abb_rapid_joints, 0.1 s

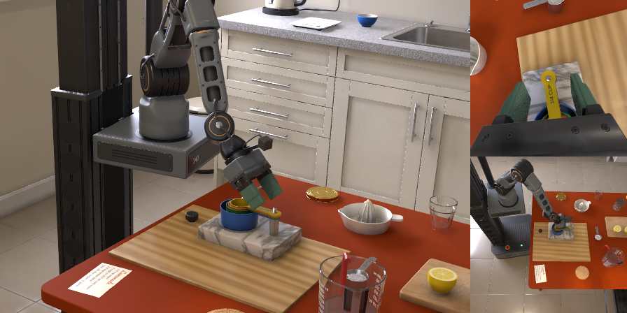R joints 44 32 118 -68 -24 -137, 472 -306 124, 69 -15 -71, -22 -98 -1, 63. Torso joints 469. Base. Camera 997 -1848 818, -34 87 -35, 93 38 4
MoveAbsJ [44.4,31.7,117.9,-67.9,-23.7,-137.5], vmax, fine, tool0;
g_MoveTo 62.7;
Set_torso [469.3];
Set_base [0.0,0.0,0.0];

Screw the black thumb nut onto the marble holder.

MoveAbsJ [43.6,25.9,123.3,-59.2,-17.5,-138.2], vmax, fine, tool0;
g_MoveTo 66.2;
Set_base [0.1,0.0,0.0];
